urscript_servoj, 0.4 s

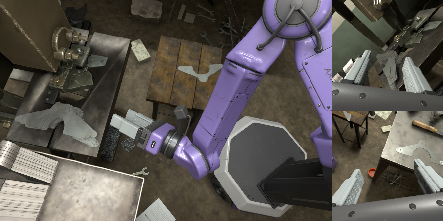R joints 156 28 -48 92 73 -86 50, 449 -520 884, 47 53 -70, 88 -32 35, 94. L joints 110 -10 -44 136 -30 109 137, 422 518 802, 88 44 -17, 14 -59 -79, 60. Torso joints 579. Camera 260 554 1339, 21 -24 -95, -56 -82 8
servoj([2.7242, 0.4827, -0.8436, 1.6001, 1.2741, -1.5075, 0.8677]) # right
rq_move(0) # right
servoj([1.9282, -0.1709, -0.7605, 2.3725, -0.5233, 1.8942, 2.3961]) # left
rq_move(92) # left
set_torso([0.579])

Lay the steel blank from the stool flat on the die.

servoj([2.7238, 0.4812, -0.8444, 1.6027, 1.2741, -1.5021, 0.8616]) # right
servoj([2.1978, -0.1082, -0.3671, 2.3563, -0.0580, 1.4281, 2.4132]) # left
